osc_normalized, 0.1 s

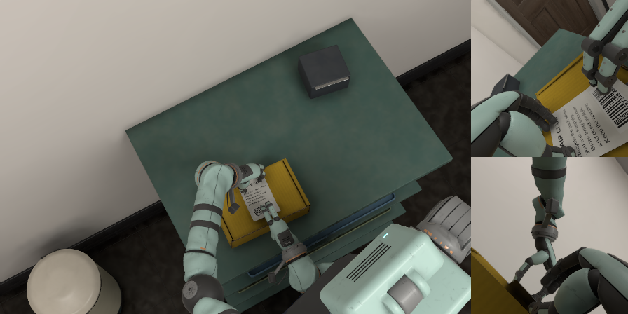R 389 -69 875, 83 -27 -50, 47 -16 87, 24, tips 14 18 104, 17 56 105, 3 55 105. L 477 -101 863, 0 0 -100, 14 99 0, 36, tips 18 -14 105, 18 -63 105, 4 -62 105. Base. Camera 55 253 2469, 29 -22 -93, -70 -72 -5

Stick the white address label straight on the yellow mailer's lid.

[-0.043, 0.012, 0.003, 0.000, 0.000, 0.000, 0.34, 0.000, 0.000, 0.000, 0.000, 0.000, 0.000, 0.000, 0.000, 0.000, 0.000, 0.000, 0.000, 0.000, 0.000, 0.000, 0.13, -0.012, -0.006, -0.007, 0.000, 0.000, 0.000, 0.000, 0.000, 0.000, 0.000, 0.000, 0.000]
